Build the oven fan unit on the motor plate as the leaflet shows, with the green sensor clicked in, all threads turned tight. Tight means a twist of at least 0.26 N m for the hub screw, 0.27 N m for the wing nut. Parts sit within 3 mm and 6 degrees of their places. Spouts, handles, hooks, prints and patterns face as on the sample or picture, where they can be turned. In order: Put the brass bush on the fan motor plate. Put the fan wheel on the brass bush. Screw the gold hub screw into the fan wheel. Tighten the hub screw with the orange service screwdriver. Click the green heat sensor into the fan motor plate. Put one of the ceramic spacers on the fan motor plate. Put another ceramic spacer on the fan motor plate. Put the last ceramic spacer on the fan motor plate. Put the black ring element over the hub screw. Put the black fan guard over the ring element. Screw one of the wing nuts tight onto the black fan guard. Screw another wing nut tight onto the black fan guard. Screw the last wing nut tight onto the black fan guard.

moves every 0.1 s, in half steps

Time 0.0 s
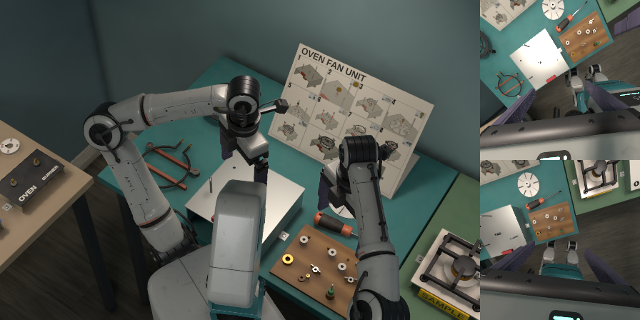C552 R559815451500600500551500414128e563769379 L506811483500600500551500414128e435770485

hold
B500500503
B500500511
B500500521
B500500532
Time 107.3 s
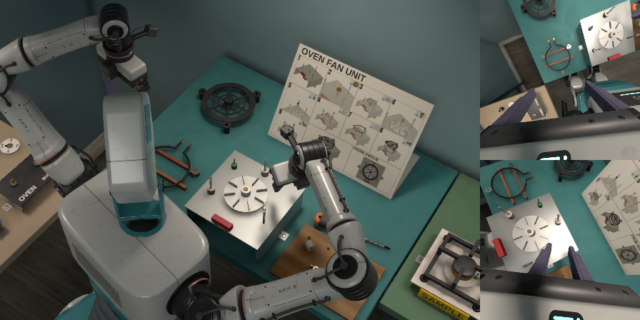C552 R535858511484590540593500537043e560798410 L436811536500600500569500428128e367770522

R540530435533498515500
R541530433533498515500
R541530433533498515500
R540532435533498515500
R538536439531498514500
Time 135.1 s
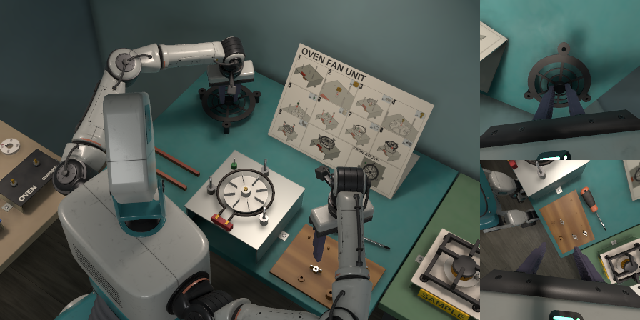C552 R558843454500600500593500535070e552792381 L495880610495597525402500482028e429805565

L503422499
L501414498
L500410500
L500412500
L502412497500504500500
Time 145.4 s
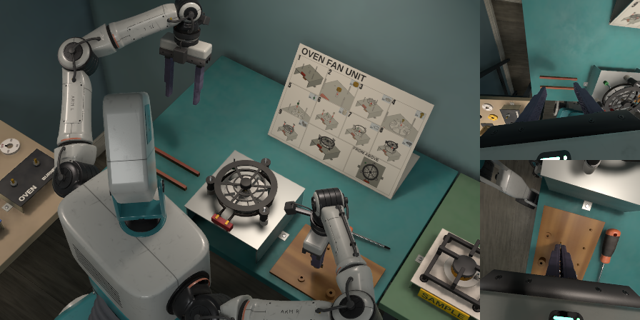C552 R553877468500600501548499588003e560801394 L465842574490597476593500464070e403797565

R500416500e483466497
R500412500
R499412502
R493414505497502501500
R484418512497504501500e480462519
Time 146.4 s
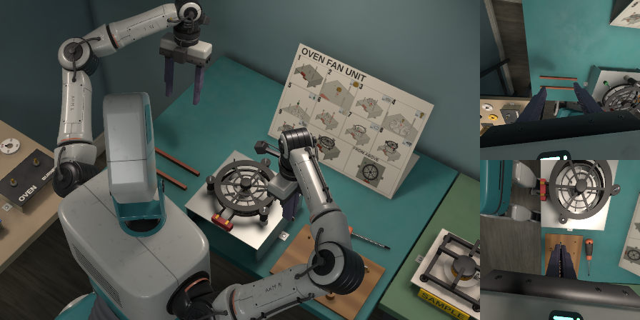C552 R532846483501600499566500575003e549780409 L465842574490597476593500464070e403797565

R413500563502526501500e462466570
R413500563502526501500e456470572
R412500565502526501500e451474573
R412498565502528501500e446476573
R413498563502528501500e443482571
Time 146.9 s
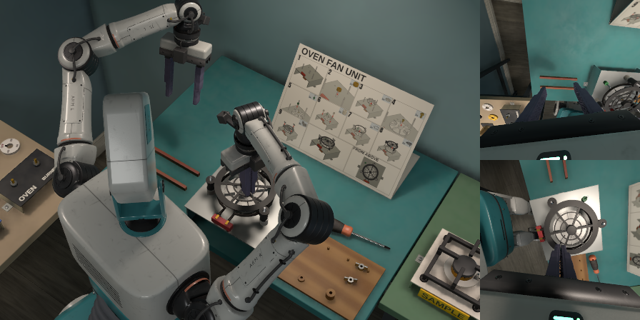C552 R507846501501600499583500555003e535772430 L465842574490597476593500464070e403797565

R413500563502526501500e441490570
R414500561502526501500e451506573
R421504556502524501500
R434508547502520501500e463516557
R461516528e487520539
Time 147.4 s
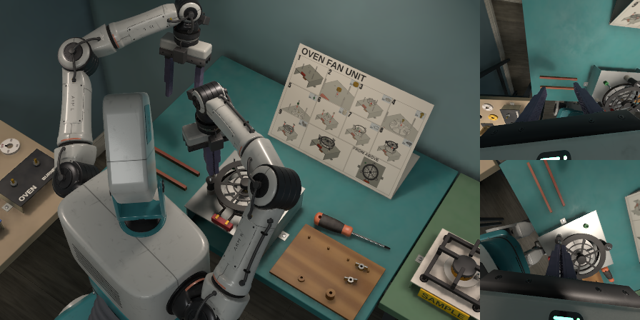C552 R486847516501600499593500536003e521773449 L464842574490597476593500464070e403797565

R487524511502504501500e505516519
R499516502
hold
R500500500
hold
hold
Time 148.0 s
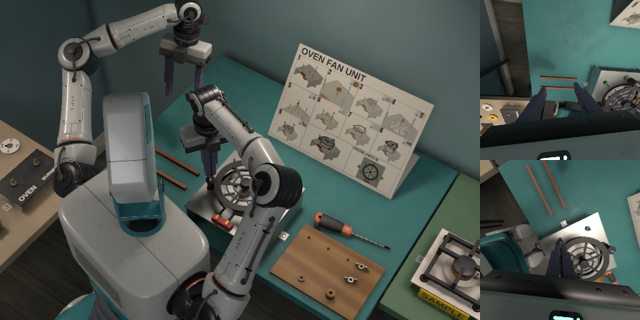C552 R485850517500600500594500535003e522775451 L465842574490597476593500464070e403797565

R502506501
R502510501
R500510500
R500508500
R500506500
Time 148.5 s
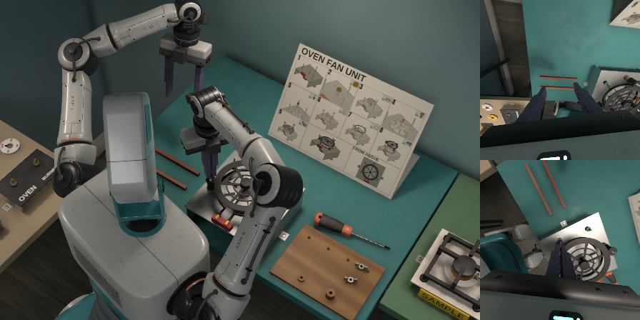C552 R485852517500600500594500535003e522776452 L465842574490597476593500464070e403797565

hold
hold
hold
R500506500
R500512500
hold
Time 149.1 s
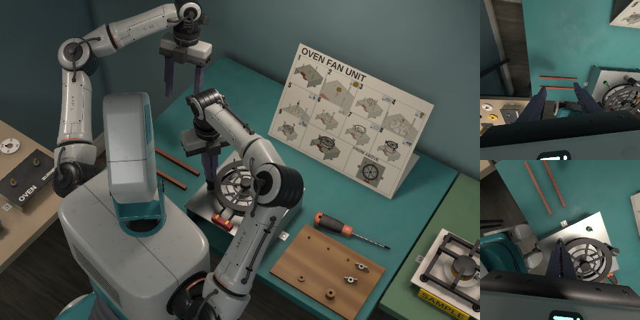C552 R485854517500600500594500535003e522776452 L465842574490597476593500464070e403797565

hold
R499504502500544500500e484488495
R499504502500582500500e486488496
R499502502500560500500
R499500502500520500536
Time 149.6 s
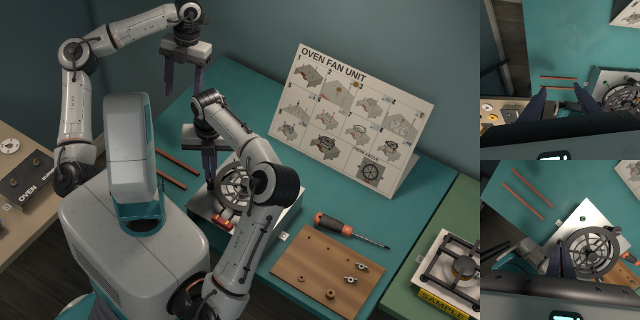C552 R485854517500600500600500497003e521774452 L465842574490597476593500464070e403797565

R499500502500504500500
hold
hold
hold
hold
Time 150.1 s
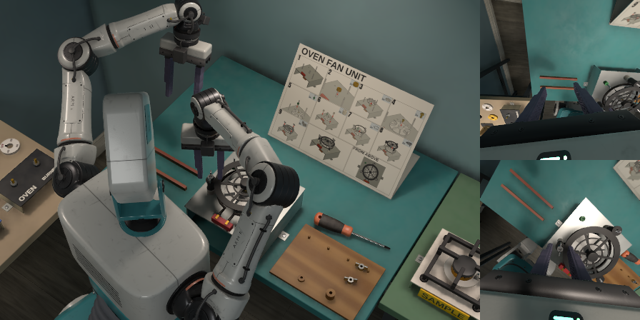C552 R485854517500600500600500496039e520774452 L465842574490597476593500464070e403797565

hold
hold
R511500520500488500500
R524500539500476500500
R529500538500472500500
R530500524500472500500
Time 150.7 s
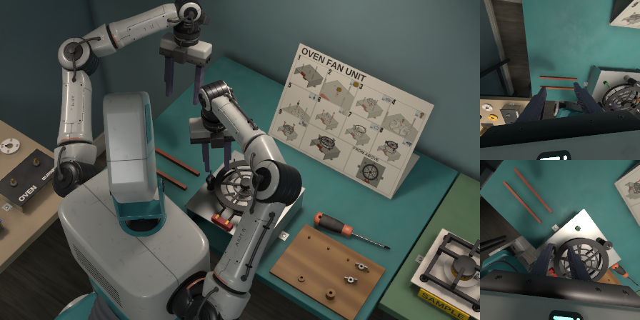C552 R490854524500600499599500513039e522779456 L465843574490597476593500464070e403797565

R530500504500474500500
R533500487501474498500
R526500471501472498500
R515500462500472500500
R502500460500474500500e521492471
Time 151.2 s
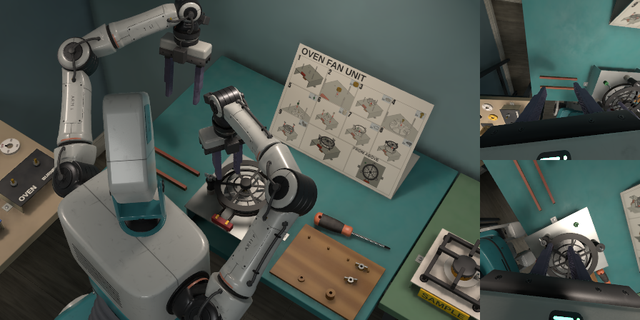C552 R496854518500600500592500539039e530781452 L465842574490597476593500464070e403797565

R489500466500474500500e510492478
R475500479500472500500e500498496
R465500493497472501500e492502509
R459500511497474501500e481506526
R459500527500474500500e473510535
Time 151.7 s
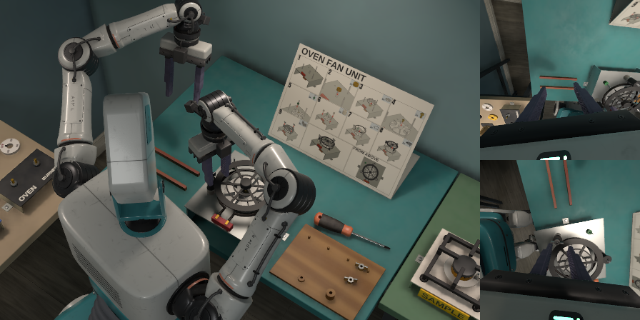C552 R488854516500600500579500561039e529780452 L465842574490597476593500464070e403797565

R464500539500472500500e471514539
R472500544502472501500
R489502542502474501500
R506502538500474500500
R522500526500474500500
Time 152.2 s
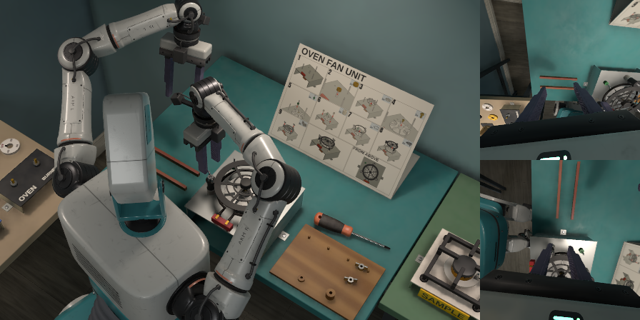C552 R485854526500600499560501580039e523785462 L465842574490597476593500464070e403797565

R531500514502474501500
R539500497502474501500
R538500483500472500500e532500477
R532500472501472498500
R516500468501472498500
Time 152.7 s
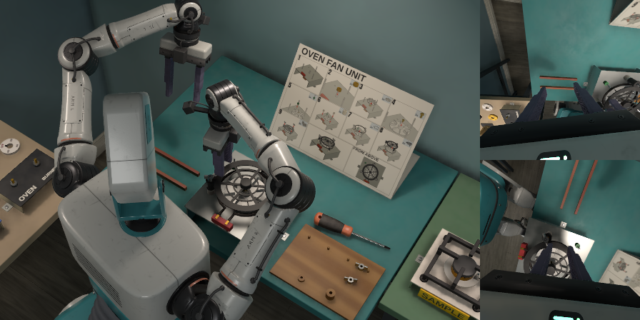C552 R494854523500600500537500593039e530787458 L465842574490597476593500464070e403797565

R496500467500474500500
R479500472498474499500
R463500481498472499500
R449500492499472502500e480496514
R445502503499474502500
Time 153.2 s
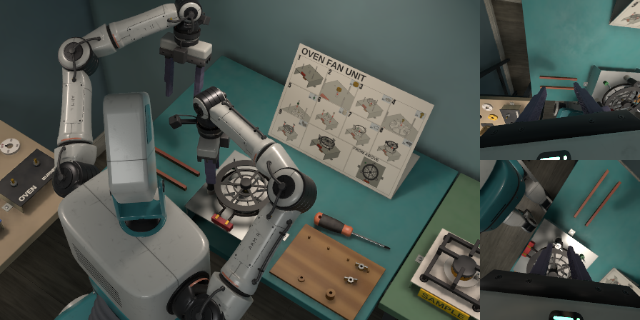C552 R485854518500600500511500599039e531787457 L465842574490597476593500464070e403797565

R450500515500474500500
R464500526500472500500
R479500532500472500500
R500500532500474500500
R516500532502474501500
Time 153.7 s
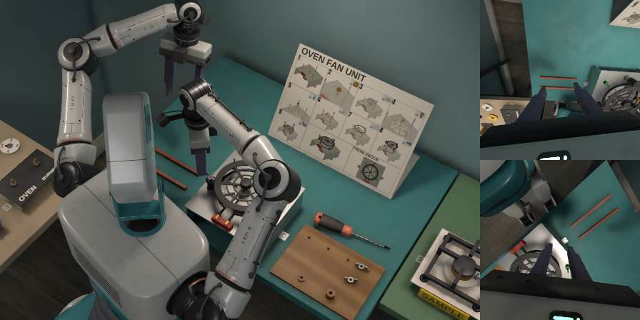C552 R479854525501600500485501599039e524790465 L464842574490597476593500464070e403797565

R531502522502474501500
R540502511500474500500e517508494
R541500501500474500500e523504488
R533500487500472500500e529504482
R519500474500472500500e528500479
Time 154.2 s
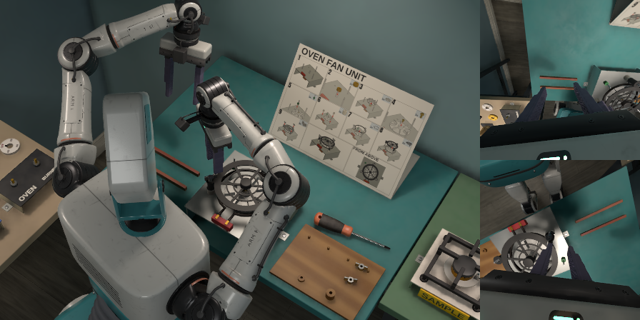C552 R488854526500600500460500592039e529793464 L464843574490597476593500464070e403797565

R504500465500472500500
R486500460501474498500
R470500460500474500500
R458500469500472500500
R452500479497472501500
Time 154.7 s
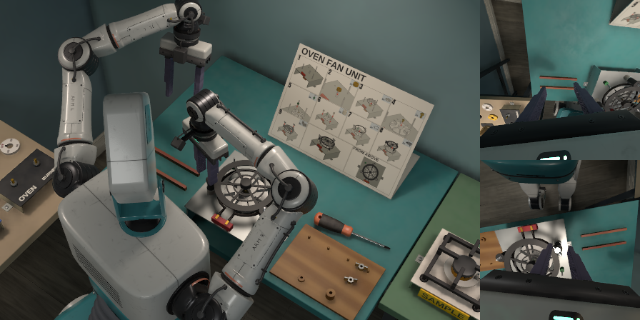C552 R482854516500600501437500578039e533792460 L465842574490597476593500464070e403797565

R455500495497474501500
R463500509500474500500e474498517
R476500521500474500500
R491500532499472502500
R508500539499472502500
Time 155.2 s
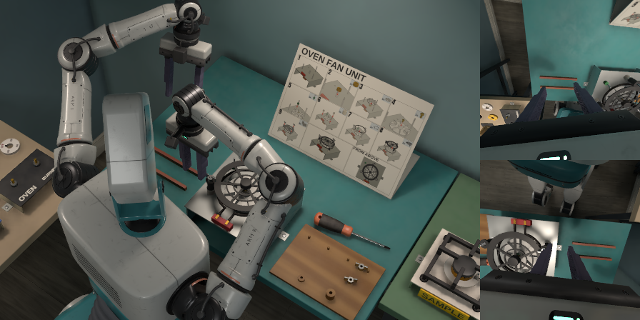C552 R475854521500600499419501558039e526794466 L464842574490597476593500464070e403797565

R520500537502474501500
R531500527503474499500
R532502512500472500500
R532502493500474500500
R524500475500474500500e531498479
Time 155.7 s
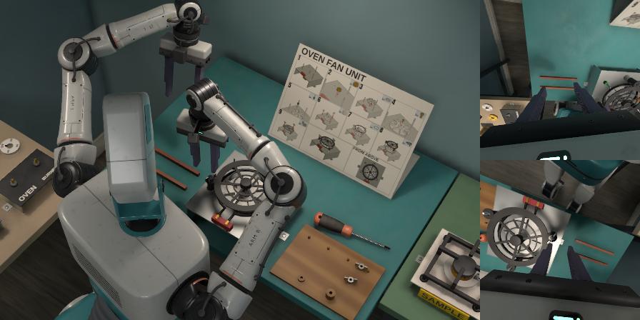C552 R483854524500600500407500536039e528798467 L464842574490597476593500464070e403797565

R511500458501472498500e531492474
R498500448501474498500
R504500465500484500500
R516500493
R514500504
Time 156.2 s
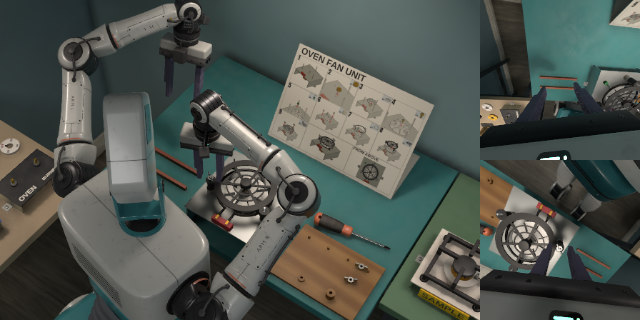C552 R485854516500600501402500521039e535797461 L465842574490597476593500464070e403797565

hold
hold
hold
R499500502498500499461
hold
R500500500
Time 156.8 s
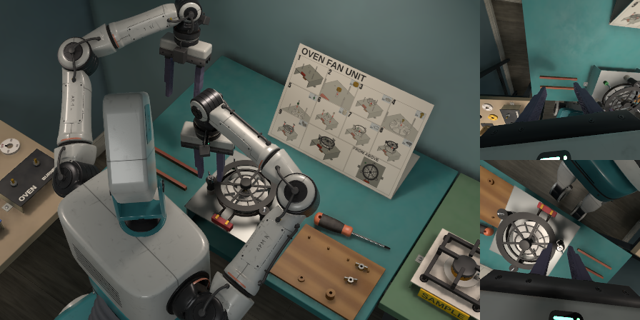C552 R485854517500600500402500521039e535798462 L465842574490597476593500464070e403797565

hold
hold
hold
hold
hold
hold
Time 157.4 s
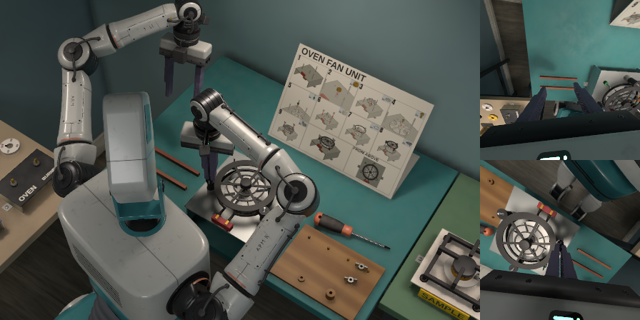C552 R485854517500600500402500521003e535798462 L464842574490597476593500464070e403797565

hold
R500500500500508500500
R500500500500544500500
R500500500500584500500e495478488
R500500500500602500500
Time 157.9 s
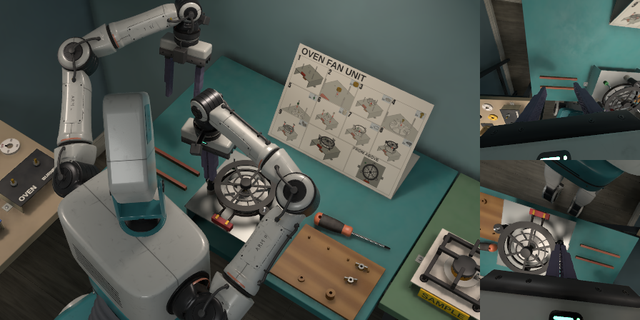C552 R485854517500600500415500552003e535795461 L465842574490597476593500464070e403797565

R500500500500604500500e489472487
R500500500500602500500
R500500500500604500500e488470489
R500500500500604500500
R500500500500604500500e482470487
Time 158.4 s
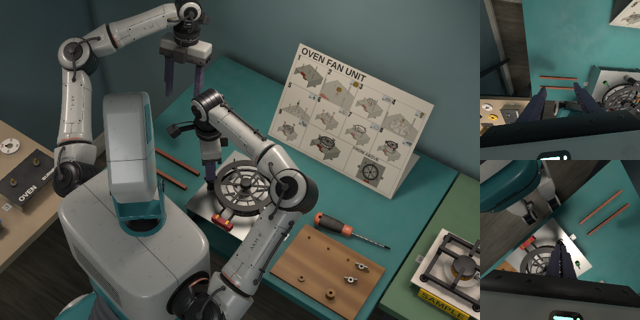C552 R485854517500600500496500600003e532788457 L465842574490597476593500464070e403797565

R500500500500606500500
R500500500500608500500e479470488
R500500500498610499500
R500500500498604499500e475470488
R500500500500568500500
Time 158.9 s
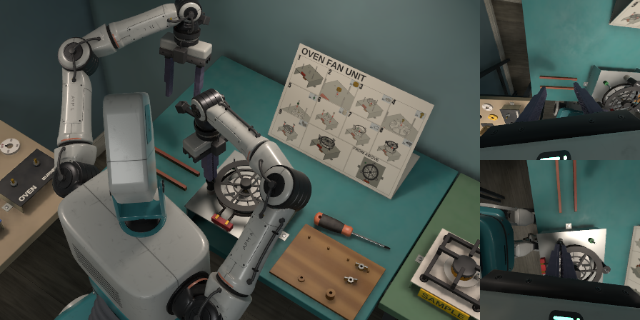C552 R485854517500600500579500561005e526780454 L465842574490597476593500464070e403797565

hold
R500500500500512500500
hold
R500500500500510500517
hold
R500500500500508500500
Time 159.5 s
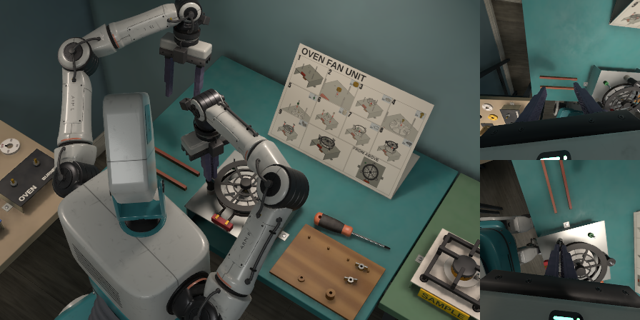C552 R485854517500600500584500554005e526779453 L465842574490597476593500464070e403797565

hold
hold
hold
hold
hold
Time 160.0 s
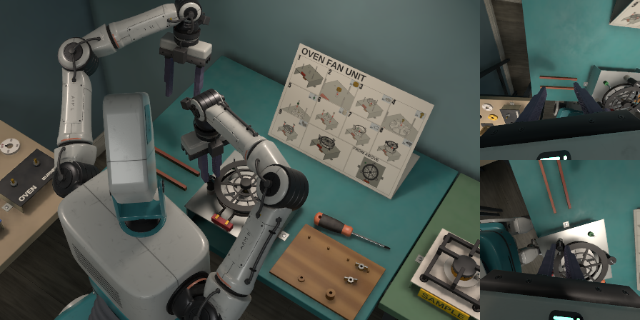C552 R485854517500600500586500551022e525779453 L465842574490597476593500464070e403797565

R513474494500498500500
R529452486500496500500
R557466473500490500500e535492460
R584492458498484499500e554502446
R596504454498484499500e565512440
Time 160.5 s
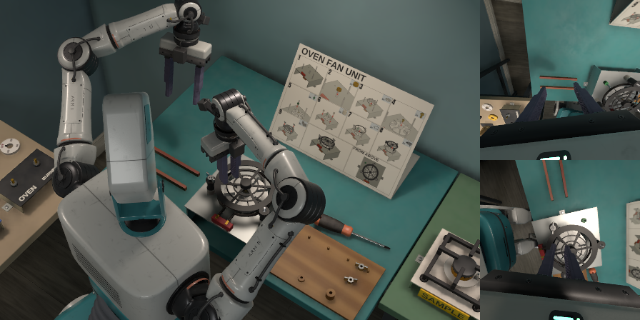C552 R500848510500600500581500558022e533778445 L465842574490597476593500464070e403797565

R598506455500484500500e563518439
R596506454500482500500e557522438
R596508454498482499500e549524438
R596508454498484499500e544524440
R595506456498484499500e541526441
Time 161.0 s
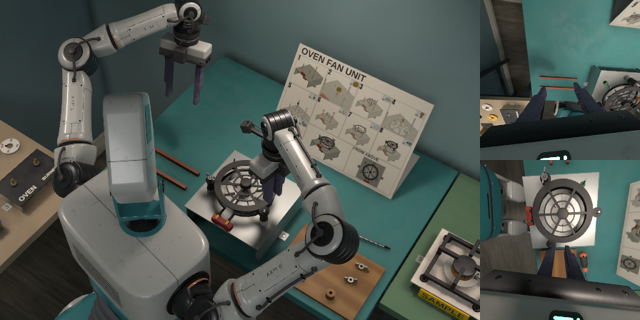C552 R527850497499600500571500571022e549784427 L465842574490597476593500464070e403797565

R595508456498484499500e536528442
R595508456498484499500e530530444
R596506454499482497500e526530443
R596506454501482498500e521528448
R595508456500484500500e518528453
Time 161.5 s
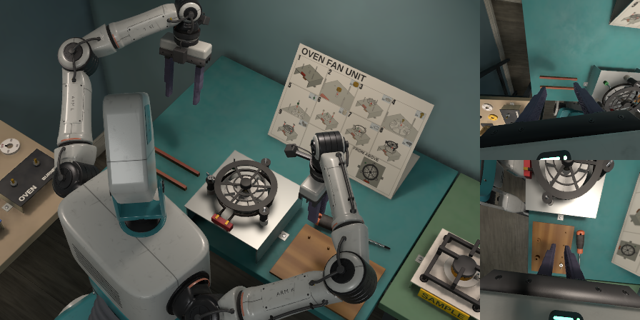C552 R554852484499600500558500582022e557793411 L465842574490597476593500464070e403797565

R595508456498484499500e514526460
R595508456498482499500e512526463
R595510456499484497500e510524467
R586524459501486498500e510526471
R570542467500486500500e510530478
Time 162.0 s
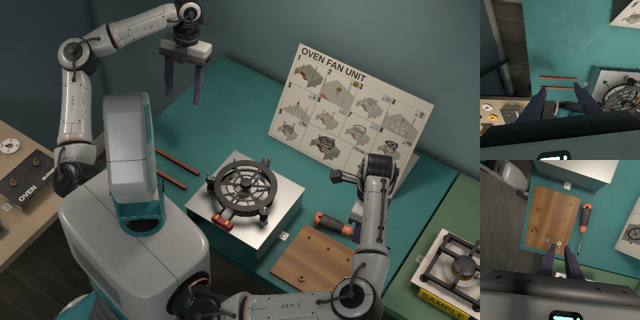C552 R579857472499600500545500589022e561800401 L465842574490597476593500464070e403797565

R543566481e509530484
R516582493499498497500
R503582499
R500574500
R500552500
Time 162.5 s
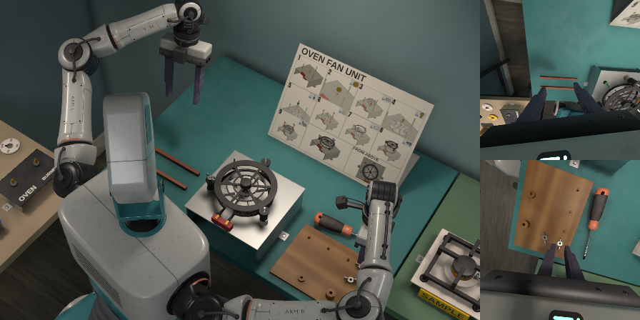C552 R583877470500600499543500590022e564809398 L465842574490597476593500464070e403797565

R499530502
R499514502
hold
hold
hold
R500514500500498500493
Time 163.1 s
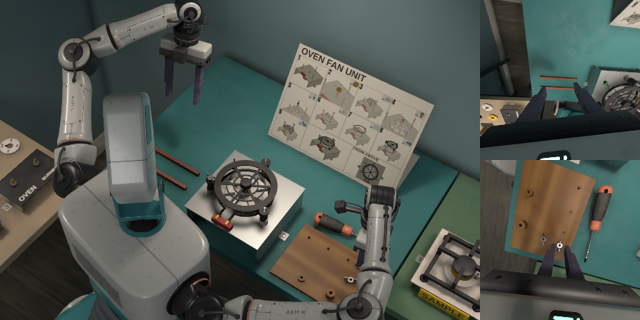C552 R583880470500600500543500590022e564811398 L465842574490597476593500464070e403797565

R498528499500496500500
R498530499e501504498
R500520500
R500508500
hold
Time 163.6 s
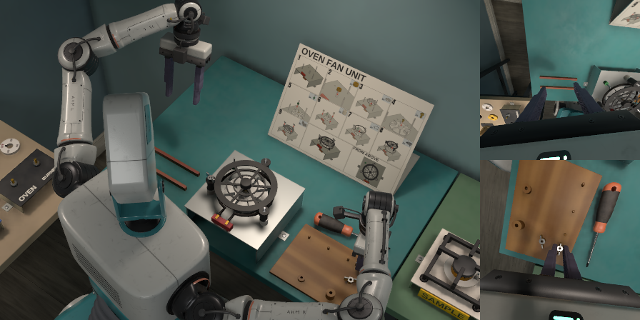C552 R582886470500600500541500591015e564812398 L465842574490597476593500464070e403797565

hold
hold
hold
R500500500500500500485
hold
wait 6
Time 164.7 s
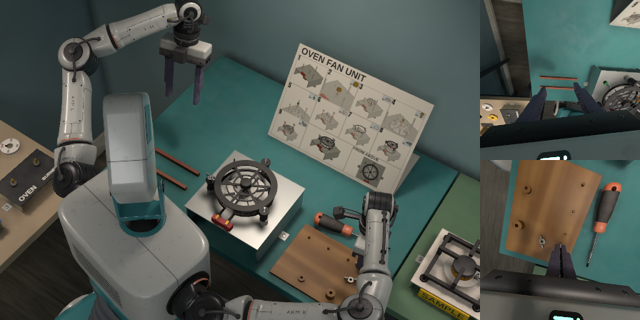C552 R583886470500600500541500591003e564812398 L465842574490597476593500464070e403797565

R493472508
R483444518500502500500
R462440538500508500500
R445450556500512500500e494466547
R437454565500512500500e490462557
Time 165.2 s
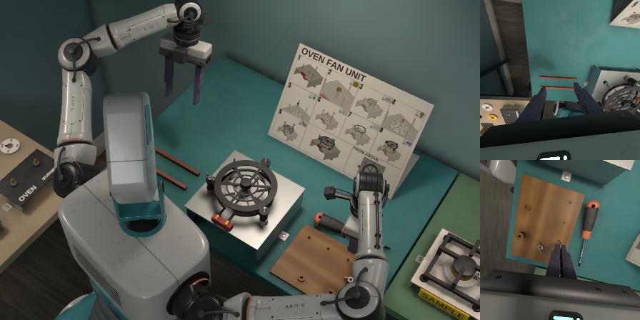C552 R575874478501600500546500589003e563806404 L465842574490597476593500464070e403797565

R433456568499514502500e487466562
R431456567501514503500e484468564
R433456568502514501500e479466564
R433456568500514500500
R433458568500514500500
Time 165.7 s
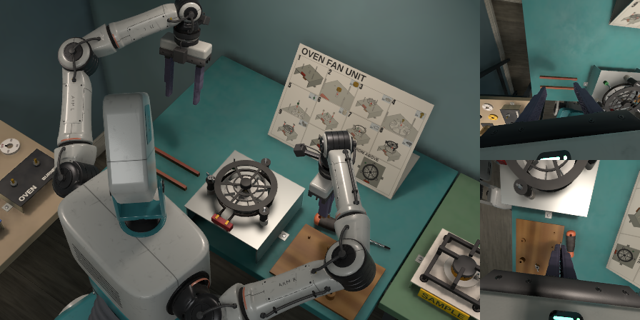C552 R556862497500600499558501582003e558797422 L465842574490597476593500464070e403797565

R433458568502512501500
R433456568502512501500e461472568
R433456568500514500500e453472570
R433456568501514498500e448476569
R434458566503514499500e447482568
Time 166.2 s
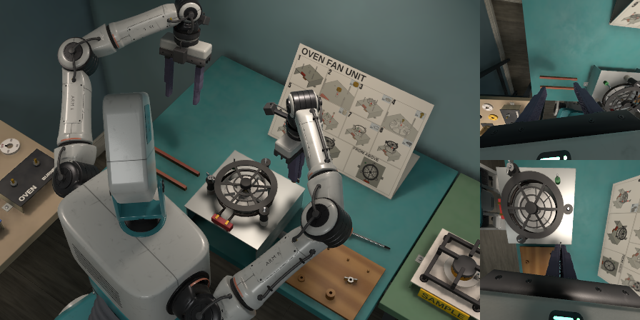C552 R537849516500600499568500573003e546790442 L465842574490597476593500464070e403797565

R434460566502514501500e440486567
R438470563500512500500e437492565
R444486558500510500500e443500559
R464514539502508501500
R484536516
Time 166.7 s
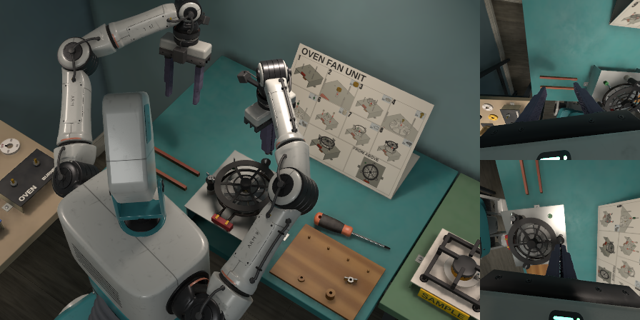C552 R522844531500600499576500565003e532789458 L464842574490597476593500464070e403797565

R497536505
R500524500
R500512500
hold
hold
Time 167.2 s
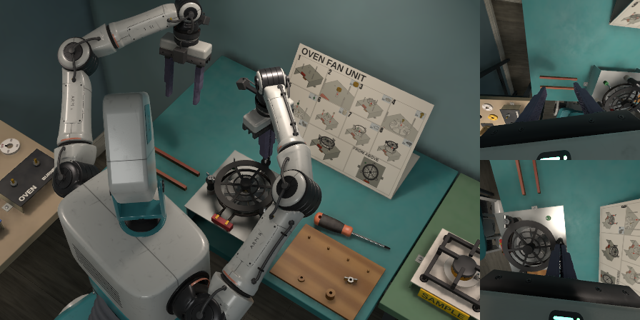C552 R521850532500600500576500565003e534791458 L465842574490597476593500464070e403797565

hold
R501506498
R501510498
R500510500
R500508500
R500506500
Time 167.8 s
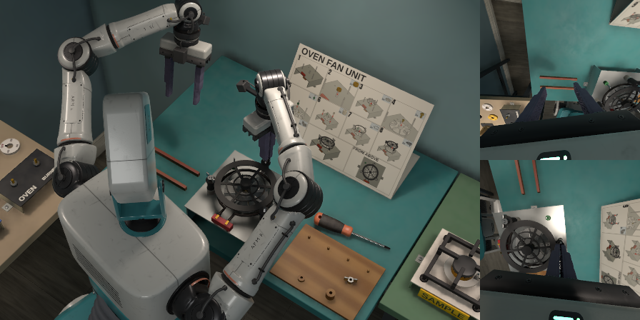C552 R521852532500600500576500565003e534792458 L465842574490597476593500464070e403797565

hold
hold
hold
R500506500
R500512500
hold
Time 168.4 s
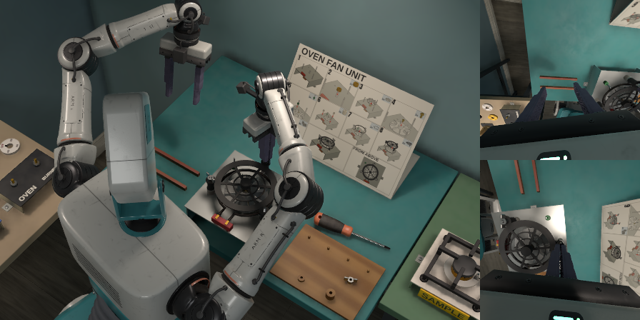C552 R521854532500600500576500565003e535792458 L465842574490597476593500464070e403797565

R500504500
hold
hold
R500504500500544500500e492490498
R500504500500582500500
R500502500500560500500
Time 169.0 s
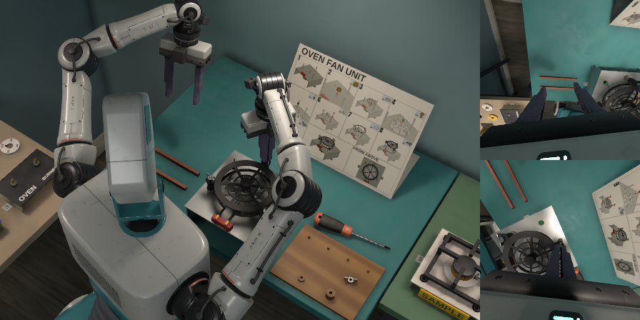C552 R521854532500600500594500534003e534791458 L464842574490597476593500464070e403797565

R500500500500522500536
hold
hold
hold
hold
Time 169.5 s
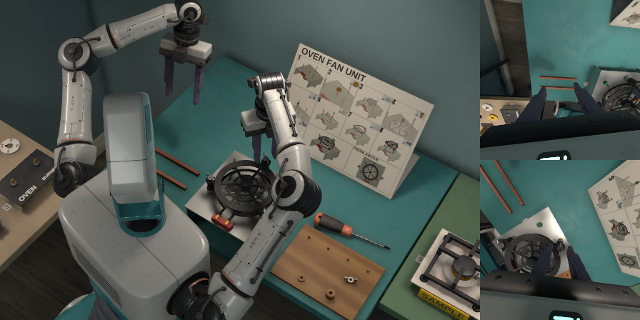C552 R521854532500600500595500530039e533790458 L465842574490597476593500464070e403797565

hold
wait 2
R503500523500490500500
R507500543500480500500
R512502544498476499500
R518500533500476500500
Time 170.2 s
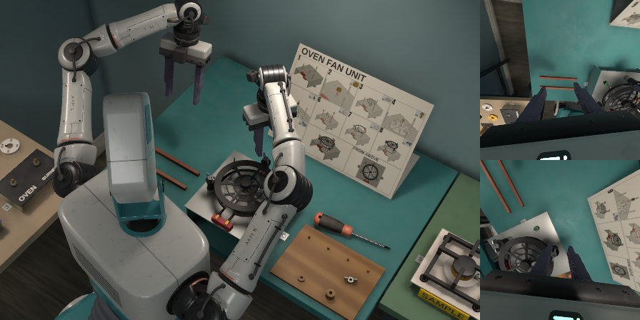C552 R523854539500600499591501542039e529795465 L465843574490597476593500464070e403797565

R528500516501476498500
R535500499501478498500
R535500483500478500500e521492480
R529500470500476500500
R521500464501476498500
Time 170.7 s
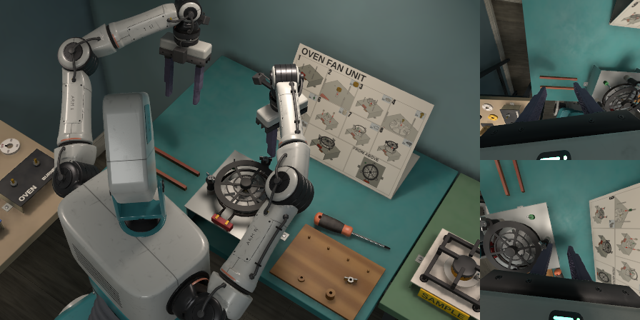C552 R531854537500600499579500561039e532796463 L464842574490597476593500464070e403797565

R505500464500478500500
R487500470500478500500
R474500481500476500500
R463500492500476500500
R455500506499478502500
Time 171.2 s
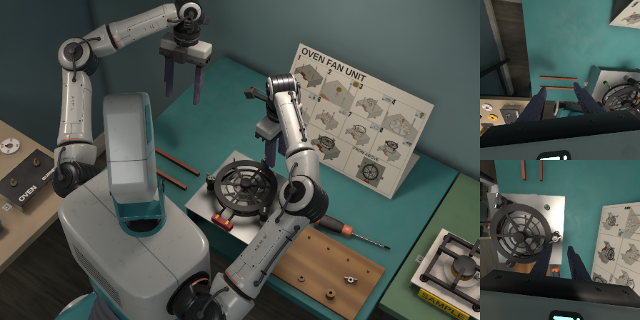C552 R527854531500600501564499577039e537793457 L465842574490597476593500464070e403797565

R453500521497476501500
R458500533500476500500e463504536
R472500537500478500500
R488500537500478500500
R506502534500478500500
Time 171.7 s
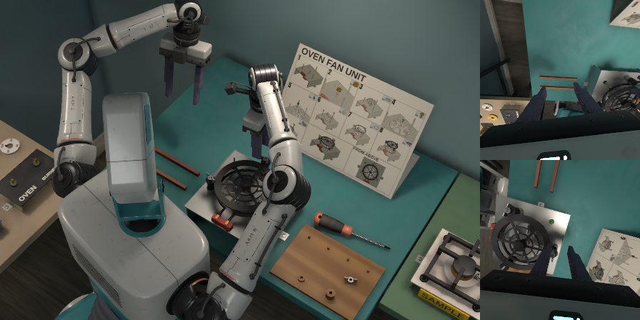C552 R518854539500600499545500590039e528796466 L465842574490597476593500464070e403797565

R519502527502478501500
R533500515502476501500
R541500501500476500500
R539500488501478498500
R534500478501478498500
